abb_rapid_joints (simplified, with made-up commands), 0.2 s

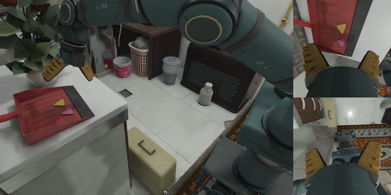R joints -32 28 0 74 -17 89 34, 520 -3 596, 0 0 -100, 0 -100 0, 87. L joints 24 45 13 56 -50 67 -15, 672 494 392, 12 34 -93, -20 -91 -36, 87. Torso joints 104. Camera 198 688 697, 48 -60 -64, -77 -64 2
T_ROB_R: MoveAbsJ [-32.2,28.4,-0.5,73.9,-16.7,88.7,33.7], v10, fine, tool0;
T_ROB_R: g_MoveTo 87.0;
T_ROB_L: MoveAbsJ [23.5,44.8,12.5,56.4,-49.6,67.2,-14.9], v10, fine, tool0;
T_ROB_L: g_MoveTo 87.1;
Set_torso [104.4];

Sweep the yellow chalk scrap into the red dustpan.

T_ROB_R: MoveAbsJ [-32.2,28.4,-0.5,73.9,-16.7,88.6,33.8], v10, fine, tool0;
T_ROB_L: MoveAbsJ [23.3,41.1,13.8,59.9,-46.5,71.0,-15.3], v200, fine, tool0;
T_ROB_L: g_MoveTo 87.2;
